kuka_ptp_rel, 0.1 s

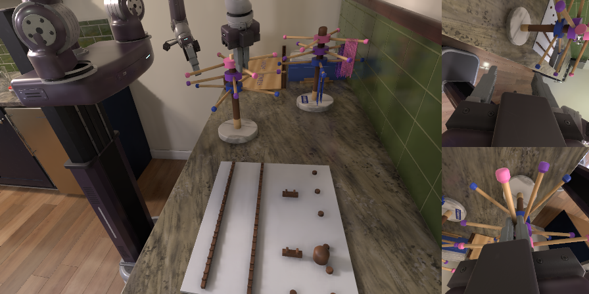R joints -20 24 35 74 17 47 68, 470 9 276, -4 21 -98, -86 -50 -7, 8. L joints 63 27 42 114 59 48 -107, 258 266 203, 38 -67 -64, 12 -65 75, 66. Torso joints 941. Base. Camera 537 -739 508, -18 80 -57, 98 14 -11

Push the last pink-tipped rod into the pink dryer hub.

R: PTP_REL {A1 0.29, A2 0.88, A3 -0.33, A4 -0.97, A5 0.62, A6 0.91, A7 -2.46}
R: GRIP(0.0)
